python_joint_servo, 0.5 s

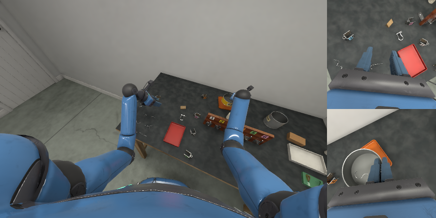R joints 18 34 74 -11 -70 -163, 719 -461 104, 53 -36 -77, -56 -83 0, 7. L joints 1 19 114 31 -103 144, 582 110 180, 41 -50 -77, -77 -63 0, 46. Torso joints 677. Base. Camera 104 9 745, 60 7 -80, 12 -99 0
right.servo_j([0.308, 0.595, 1.296, -0.195, -1.224, -2.850])
right.gripper.move(0.007)
left.servo_j([0.013, 0.337, 1.987, 0.544, -1.804, 2.515])
left.gripper.move(0.046)
torso.move(0.677)
base.move(0.000, 0.000, 0.000)

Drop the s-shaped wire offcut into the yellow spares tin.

right.servo_j([0.319, 0.732, 0.914, -0.213, -0.985, -2.807])
right.gripper.move(0.000)
left.servo_j([0.013, 0.336, 1.990, 0.544, -1.805, 2.515])
